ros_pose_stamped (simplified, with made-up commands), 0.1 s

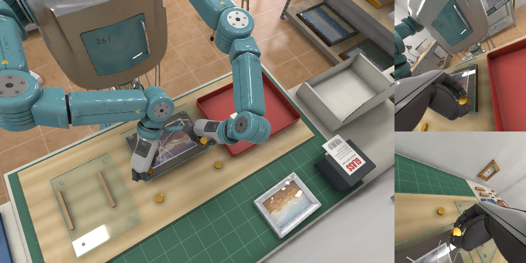R 528 -98 67, 0 0 -100, 54 -84 0, 18, tips 16 30 125, 24 63 126, 6 63 126. L 530 92 65, 0 0 -100, 80 60 0, 19, tips 15 -31 124, 24 -65 125, 6 -65 125. Base. Camera 770 -130 768, -35 28 -89, 51 86 6
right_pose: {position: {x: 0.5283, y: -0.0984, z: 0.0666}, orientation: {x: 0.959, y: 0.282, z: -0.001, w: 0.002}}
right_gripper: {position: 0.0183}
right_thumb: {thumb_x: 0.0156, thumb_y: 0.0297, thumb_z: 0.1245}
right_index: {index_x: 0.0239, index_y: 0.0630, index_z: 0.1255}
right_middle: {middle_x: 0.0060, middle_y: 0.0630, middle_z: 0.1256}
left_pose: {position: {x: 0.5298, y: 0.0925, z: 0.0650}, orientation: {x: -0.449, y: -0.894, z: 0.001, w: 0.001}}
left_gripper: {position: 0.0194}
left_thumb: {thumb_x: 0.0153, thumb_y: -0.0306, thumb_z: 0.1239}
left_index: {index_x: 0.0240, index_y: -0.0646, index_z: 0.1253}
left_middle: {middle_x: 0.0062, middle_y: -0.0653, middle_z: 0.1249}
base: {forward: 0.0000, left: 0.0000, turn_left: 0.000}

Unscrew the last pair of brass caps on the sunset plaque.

right_pose: {position: {x: 0.5283, y: -0.0983, z: 0.0667}, orientation: {x: 0.950, y: 0.311, z: -0.001, w: 0.002}}
right_gripper: {position: 0.0024}
right_thumb: {thumb_x: 0.0164, thumb_y: 0.0468, thumb_z: 0.1189}
right_index: {index_x: 0.0221, index_y: 0.0544, index_z: 0.1227}
right_middle: {middle_x: 0.0060, middle_y: 0.0544, middle_z: 0.1221}
left_pose: {position: {x: 0.5298, y: 0.0926, z: 0.0660}, orientation: {x: -0.421, y: -0.907, z: -0.003, w: 0.003}}
left_gripper: {position: 0.0029}
left_thumb: {thumb_x: 0.0161, thumb_y: -0.0440, thumb_z: 0.1195}
left_index: {index_x: 0.0222, index_y: -0.0550, index_z: 0.1226}
left_middle: {middle_x: 0.0062, middle_y: -0.0567, middle_z: 0.1222}
base: {forward: -0.0001, left: 0.0001, turn_left: 0.000}
